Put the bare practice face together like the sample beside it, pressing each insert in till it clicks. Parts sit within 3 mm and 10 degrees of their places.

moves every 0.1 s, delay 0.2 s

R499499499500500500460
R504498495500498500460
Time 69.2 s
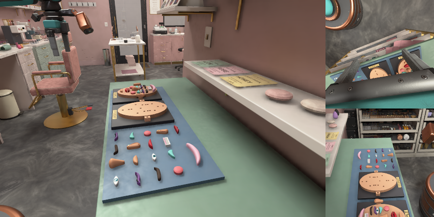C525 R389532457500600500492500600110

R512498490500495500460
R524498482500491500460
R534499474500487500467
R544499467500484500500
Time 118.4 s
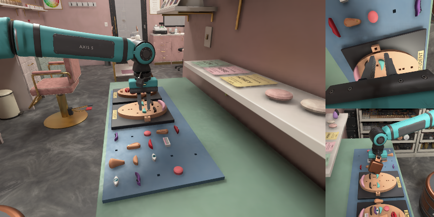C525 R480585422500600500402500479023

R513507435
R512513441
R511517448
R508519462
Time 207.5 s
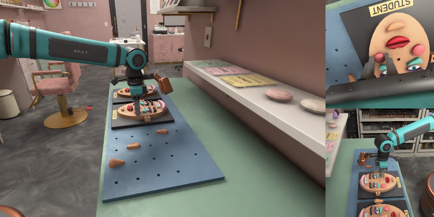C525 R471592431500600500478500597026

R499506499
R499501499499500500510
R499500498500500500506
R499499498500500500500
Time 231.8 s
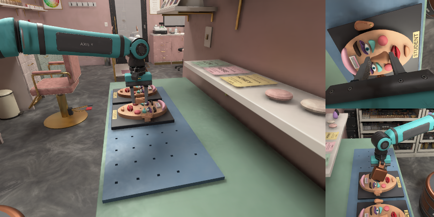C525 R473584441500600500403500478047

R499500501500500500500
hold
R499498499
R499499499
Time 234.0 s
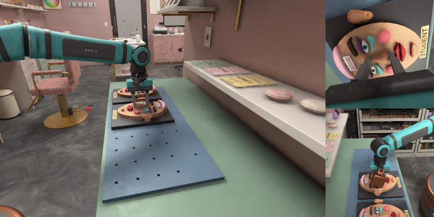C525 R473591444500600500402500478047

R499500500
R499502500
R499502500
hold
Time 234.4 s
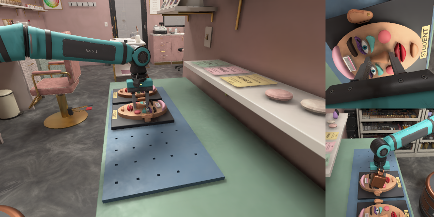C525 R473592444500600500402500478047

R499500500
R499501500
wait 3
R500501500
hold
R499501499
R498502499
R498501500
hold
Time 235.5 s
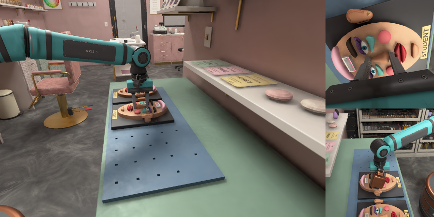C525 R473592444500600500403499478047

R499501501
hold
R499501502
R500502502
R501501501
hold
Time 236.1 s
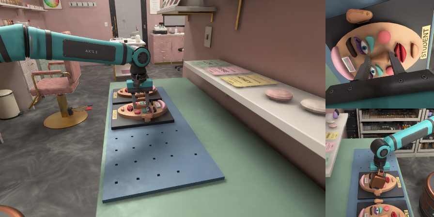C525 R473592444500600499402500478047

hold
R501502500
R501501500
R501501499
R500501498
hold
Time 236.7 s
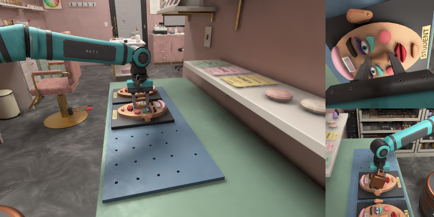C525 R473592444499600499403499478047

R499502498
R498501498
hold
hold
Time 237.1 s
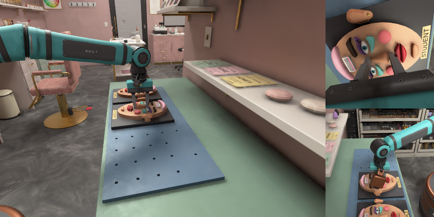C525 R473592444500600500403500478047

R497501499
R497501500
R497501501
hold
R498502502
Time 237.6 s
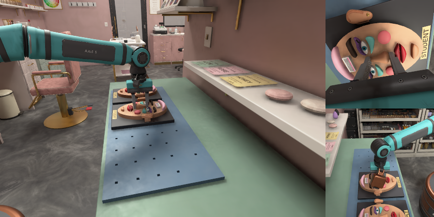C525 R473592443500600500402500478047

R497502502
R498501503
R499501503
hold
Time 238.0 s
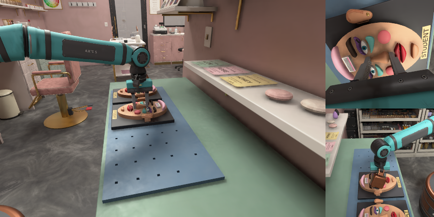C525 R473592444500600500402500478047

R500502502
R501502500
R501501499502499500500
R500501497
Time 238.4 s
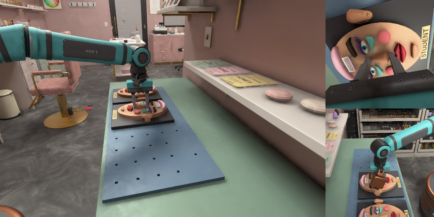C525 R473592444500600499403499478047

R500501496501498500500
R499501495
hold
hold
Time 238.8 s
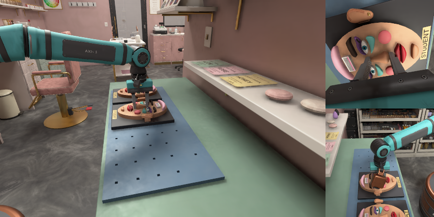C525 R473592443500600500403500476047

hold
R500502497
hold
R501501495
R502501495
hold
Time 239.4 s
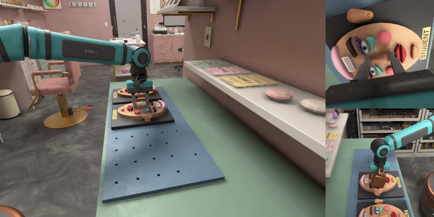C525 R473592443499600501403500476047

R499498499500500500500
hold
hold
hold
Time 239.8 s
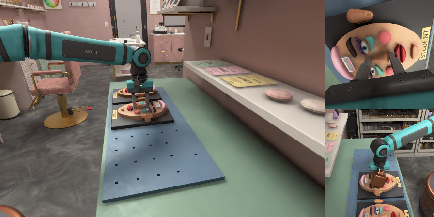C525 R473592443499600502403499476047

hold
R500505498
R500511498
R500512498
R500511498
R499505498
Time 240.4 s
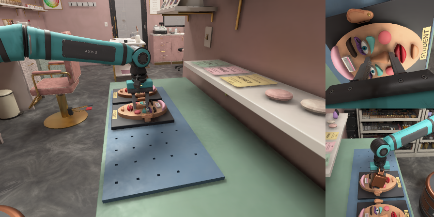C525 R473592443499600502403500476047

R499501498499500500510
R499499498499500500506
R499498498
hold
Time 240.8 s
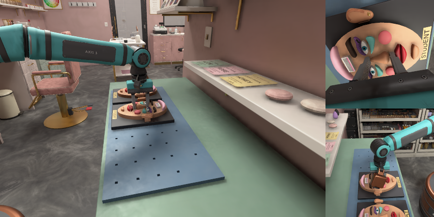C525 R473593443499600501403500476055

hold
hold
hold
hold
hold
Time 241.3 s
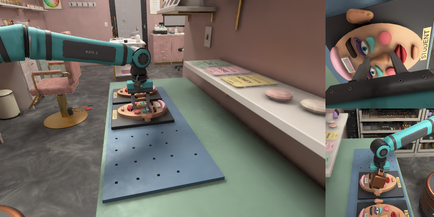C525 R473593443499600501403499476053

R499487499
R499475499
R499461499
R499454499501500500540
R500451499501500500540
R499451499500500500540
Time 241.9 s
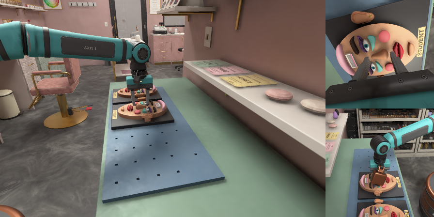C525 R473586443499600501403499476053

R499458499500500500526
R499467499
R499480499
hold
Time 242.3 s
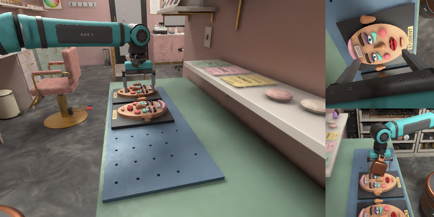C525 R473570443499600501403499476110

hold
hold
hold
hold
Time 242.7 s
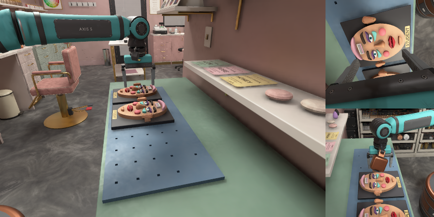C525 R473565443499600501403499476110

hold
hold
hold
hold
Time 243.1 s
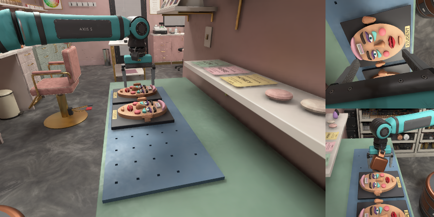C525 R473565443499600501403499476110

hold
hold
hold
hold
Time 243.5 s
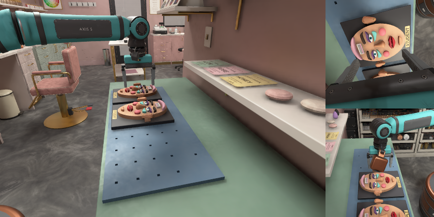C525 R473565443499600501403499476110

done
